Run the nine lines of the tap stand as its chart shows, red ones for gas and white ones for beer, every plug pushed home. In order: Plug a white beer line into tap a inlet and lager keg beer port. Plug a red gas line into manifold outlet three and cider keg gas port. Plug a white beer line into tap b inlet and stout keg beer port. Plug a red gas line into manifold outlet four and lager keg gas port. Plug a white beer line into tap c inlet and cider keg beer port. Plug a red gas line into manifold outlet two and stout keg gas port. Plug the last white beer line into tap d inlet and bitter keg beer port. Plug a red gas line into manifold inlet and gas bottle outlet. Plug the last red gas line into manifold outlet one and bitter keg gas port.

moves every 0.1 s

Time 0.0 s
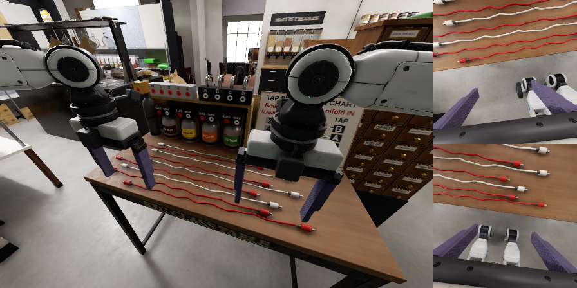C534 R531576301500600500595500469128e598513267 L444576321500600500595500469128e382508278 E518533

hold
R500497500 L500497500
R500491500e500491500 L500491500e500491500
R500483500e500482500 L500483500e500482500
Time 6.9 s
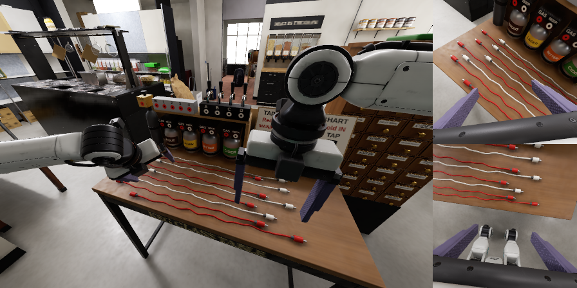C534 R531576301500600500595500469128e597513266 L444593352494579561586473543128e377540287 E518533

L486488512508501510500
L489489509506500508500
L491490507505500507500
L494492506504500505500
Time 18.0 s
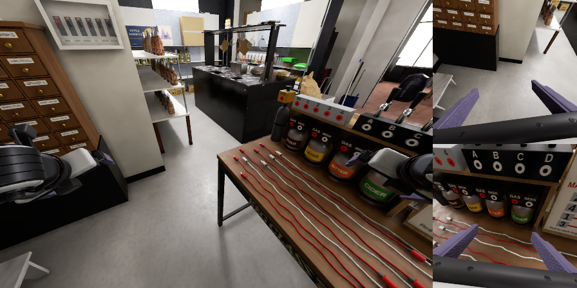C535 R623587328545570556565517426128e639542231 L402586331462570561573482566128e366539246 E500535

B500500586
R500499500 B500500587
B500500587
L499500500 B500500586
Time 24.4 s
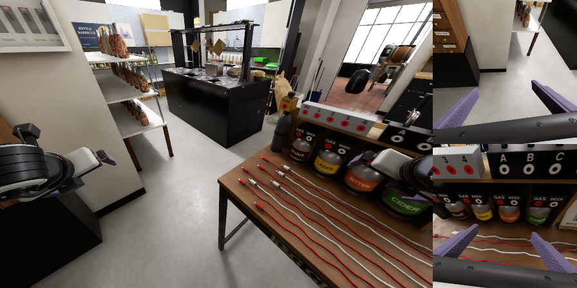C535 R623587327545570556565517426128e639542230 L403587332463570561574483565128e367538248 E500535

B524498419
B523498421
B523499424
B522499427
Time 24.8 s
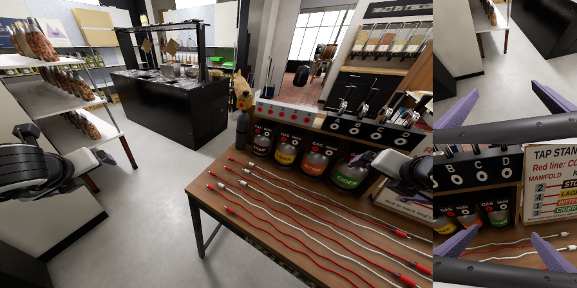C535 R623587327545570556565517426128e639542230 L403587332463570561574483565128e366538247 E500535

B521499429
B520498431
B520499434
R500500500 B519499438
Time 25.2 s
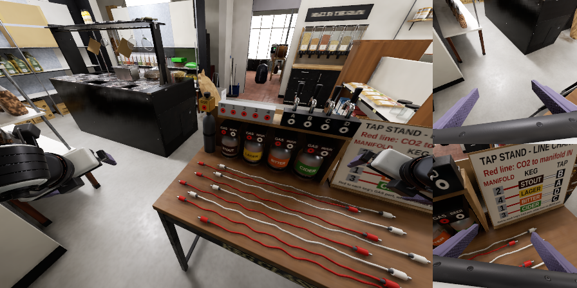C535 R623587327545570556565518426128e639542230 L403587332462570561574483565128e366538248 E500535

L499500500 B518499442
B516499445
R500500500 L500499499 B515499449
B514499453
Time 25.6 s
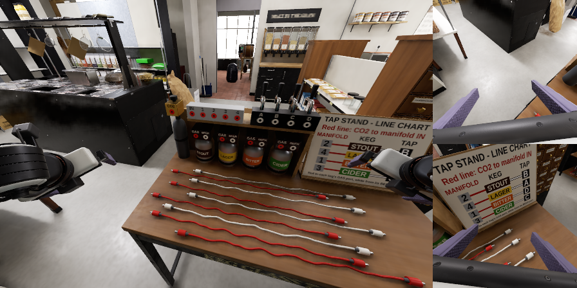C535 R623587327545570556565517426128e639542230 L402587332462570561574483565128e366539247 E500535

B513500457
B512500461
B510500465
B509500470
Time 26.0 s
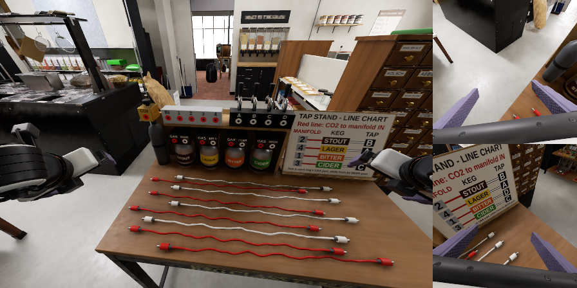C535 R623587327545570556565517426128e639542230 L402587332463570561574483565128e366539247 E500535

R500500500 B508500475
R499500501 B506500479
L499500500 B505500484
L499500499 B503500488
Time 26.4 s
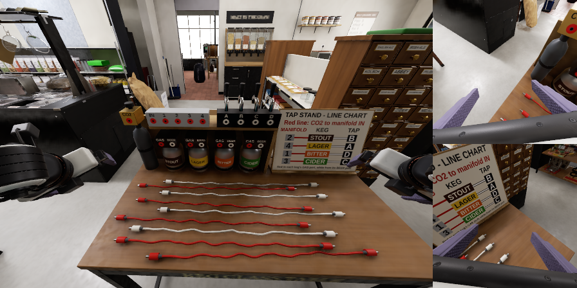C535 R623587328545570556565517426128e639542231 L402586332462570561574483565128e366539247 E500535

L499500499 B502500493
hold
hold
R494501497500501500460 L494501503500501500460
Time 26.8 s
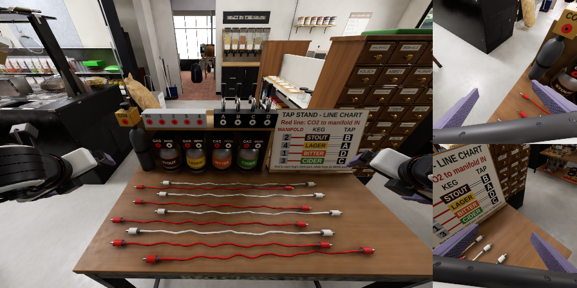C535 R623587328545570556565517426128e639542231 L402587332463570561574482565128e366539247 E500535

R489501495500501500460 L489502505500501500460
R491500497500501500460 L491502504500500500460
R497500499
R500500500500500500460 L500500500500500501460
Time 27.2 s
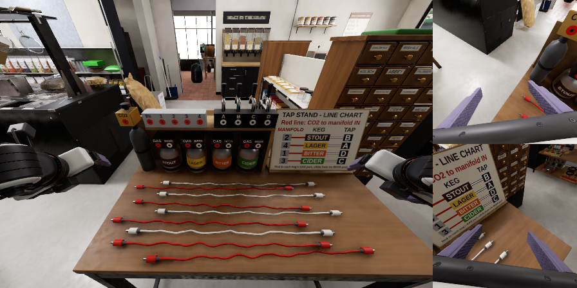C535 R620587326545570555564517425098e639543233 L399587333463570561574482565101e366539244 E500535

R500500500500500500460 L500500500500500500460
R500500500500500500460 L500500500500500500460
R500500500500500500475 L500499500500500500467
hold
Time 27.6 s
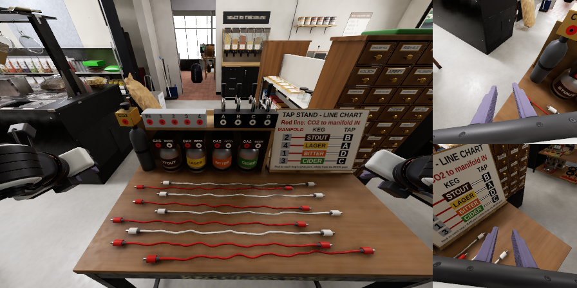C535 R620587326545570555564517425034e639543233 L399587333463570561574483565034e366539244 E500535

hold
hold
R496506508499504499500 L511506507499495501500
R492513517498508499500 L524512514498489502500
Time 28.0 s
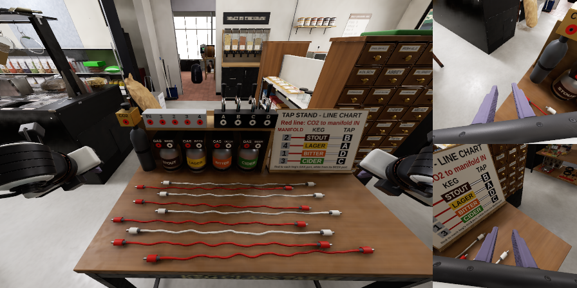C535 R619588329548570553561516423034e639544237 L402589335459570559571484569034e367539250 E500535

R489519525497511499500 L532517520497486502500
R487519527497512499500 L535518520497485502500
R486519527497512498500 L536517519497484502500
R487520527497513498500 L537517519496485502500e553501556
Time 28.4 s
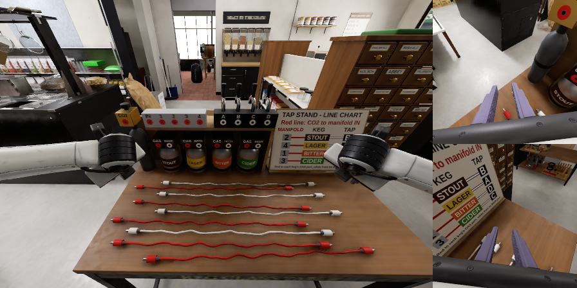C535 R613597340558571540547511412034e631553260 L417596344445571544553490584034e384538279 E500535

R487521526497513498500e470509546 L537519520496486502500e557495547
R487522525497512498500e469499543 L537519520497486502500e560488540
R487522525497512498500e467495540 L537520520498487501500e563490533
R488524524497512499500e465496537 L536520521498488501500e561503526
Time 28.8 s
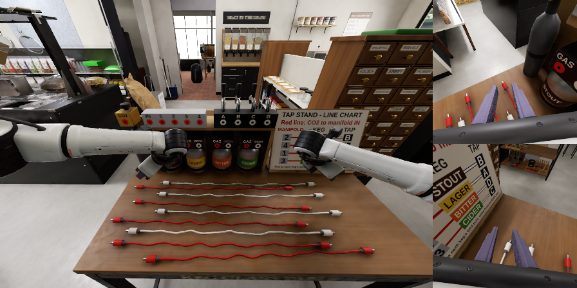C535 R608607351566571523528505404034e617555279 L433605352435571527534496594034e411535297 E500535

R490526522497511499500e465495532 L534523521497489501500
R492528521497510499500e464502527 L532527520497490500500
R496529516498508499500 L526531519498492500500
R500530510499505500500 L518533517499495500500
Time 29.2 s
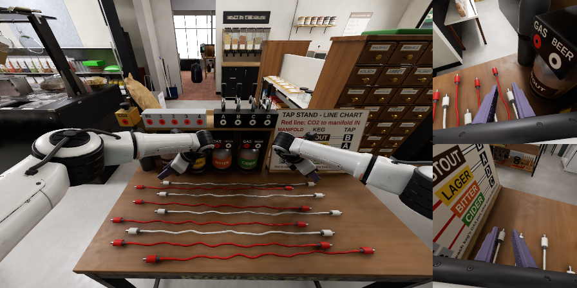C535 R605619359570570510514500401034e601556291 L446617360431571513519501598034e437544304 E500535

R504524506 L507530511500498500500
R504518502500500501500 L498524505
R502510501 L495514502
R501503500
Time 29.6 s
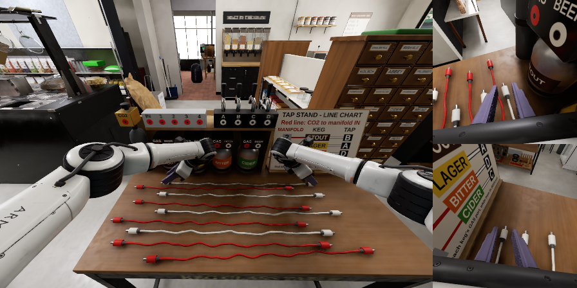C535 R606626360570571509513500401034e598560292 L446626362431571513518500598034e444552303 E500535

hold
hold
hold
hold
R504510501500498499500 L499506502500502500500
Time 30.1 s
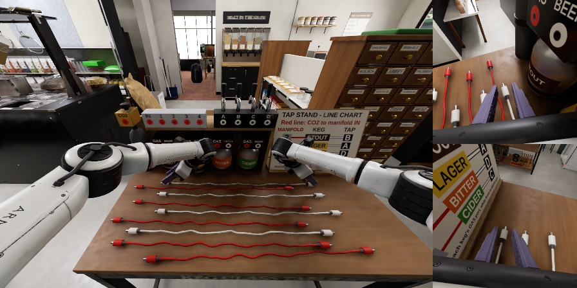C535 R607625360570571509513500401034e598560292 L446625362431571513519500598034e443552303 E500535

R507520502500496499500 L498512503500505501500
R505521502 L498515502
R502515501 L499512502500502500500
R499508500 L500507504
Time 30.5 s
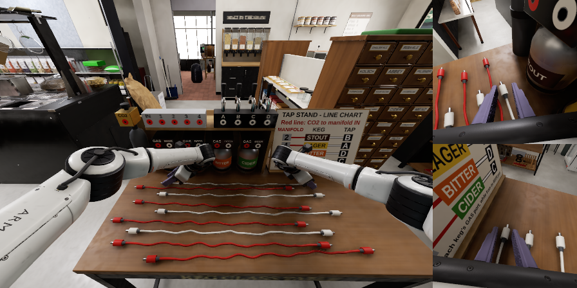C535 R608633361570570512517500401034e598563292 L445631364431570516523500597034e443554303 E500535

R500503500 L501503506
L502505505
L501509502
hold
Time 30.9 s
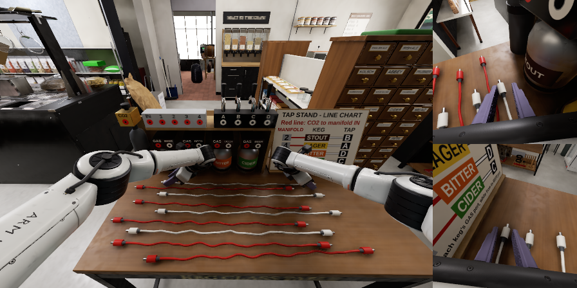C535 R609633361570570512517500401034e598563292 L446633365431571516523500597034e446557303 E500535

hold
hold
R500503500500500501466 L500503500500500500466
hold
hold
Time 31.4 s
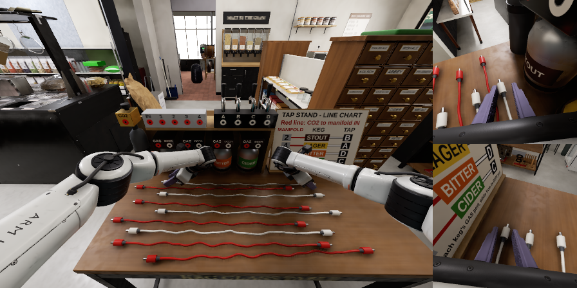C535 R609633361570570512517500401033e598563292 L446633366431570517523500597034e446557303 E500535

hold
hold
hold
hold
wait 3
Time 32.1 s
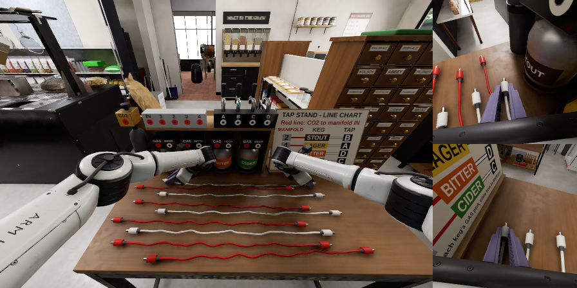C535 R608633361570570512517500401016e598563292 L446633365430570517523500597017e447557303 E500535

R498485500500498501500 L503486499500502499500
R494467500501495501500 L507470497501505498500
R486454499503490502500 L512458494503509498500
R479453497504486503500 L518456490503513498500
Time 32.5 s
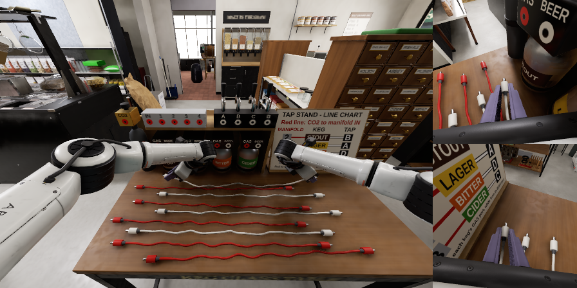C535 R605621361567571520525503403016e604557289 L449622364434571524531497595017e439548304 E500535

R473455496505484503500 L520458489503515497500
R469457494505483503500 L520461489503516497500
R465459493504483503500 L518464490503516497500
R463461493504483503500 L516467490503516497500
